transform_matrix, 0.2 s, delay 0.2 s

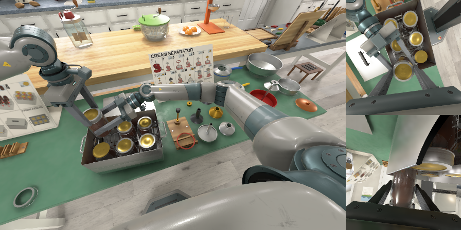R 524 187 181, -20 95 -26, -98 -20 0, 77. L 525 180 247, 0 0 -100, -96 27 0, 73. Base. Camera 128 -23 650, 58 -20 -79, -32 -95 0
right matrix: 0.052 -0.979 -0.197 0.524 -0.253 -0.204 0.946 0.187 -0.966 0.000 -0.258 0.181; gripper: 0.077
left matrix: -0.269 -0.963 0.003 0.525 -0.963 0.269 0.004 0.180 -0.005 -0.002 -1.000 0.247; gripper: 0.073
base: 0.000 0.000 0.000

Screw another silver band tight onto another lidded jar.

right matrix: 0.086 -0.941 -0.327 0.523 -0.244 -0.338 0.909 0.187 -0.966 0.002 -0.259 0.183; gripper: 0.067
left matrix: -0.976 -0.218 -0.005 0.524 -0.218 0.976 0.002 0.181 0.004 0.003 -1.000 0.249; gripper: 0.063
